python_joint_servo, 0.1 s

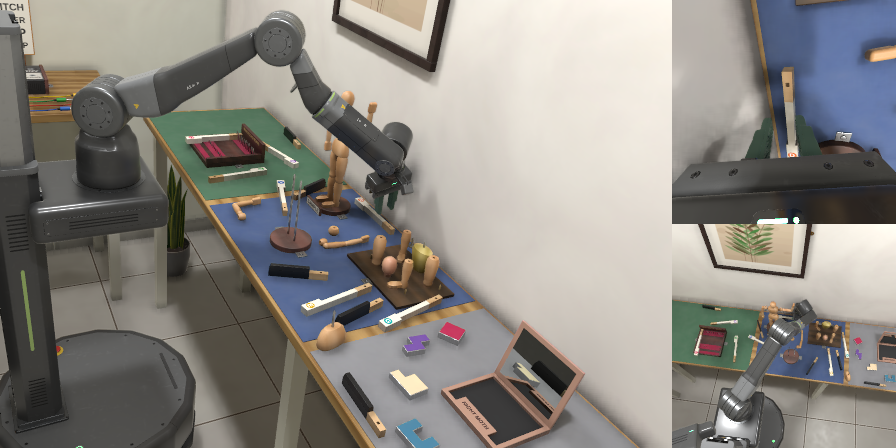R joints 32 68 55 -157 -56 44, 710 -251 56, 22 24 -95, -97 1 -22, 28. Torso joints 520. Base. Camera -211 -1418 799, 49 73 -48, 86 -49 13
arm.servo_j([0.559, 1.187, 0.960, -2.741, -0.969, 0.772])
arm.gripper.move(0.028)
torso.move(0.520)
base.move(0.000, 0.000, 0.000)

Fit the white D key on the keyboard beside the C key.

arm.servo_j([0.559, 1.198, 0.963, -2.737, -0.956, 0.765])
